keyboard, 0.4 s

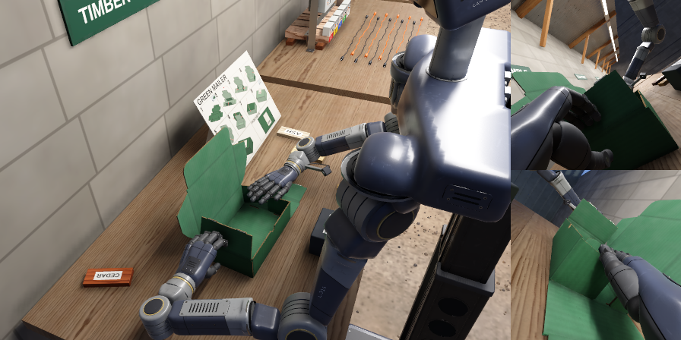R 43 912 939, -37 79 -48, -53 -61 -59, 27, tips 49 105 75, 26 141 100, 4 154 102, -17 145 97, -39 124 84. L -97 830 686, 32 64 69, -27 77 -59, 44, tips 15 -17 125, 21 -75 125, 3 -77 126, -13 -76 122, -28 -79 109. Base. Camera 1767, -1 63 78, 100 1 0

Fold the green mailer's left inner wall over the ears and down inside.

R> d3 s2 z2 little -1 -1 1 L> d7 r1 w15 i1 l1 index 0 -1 1
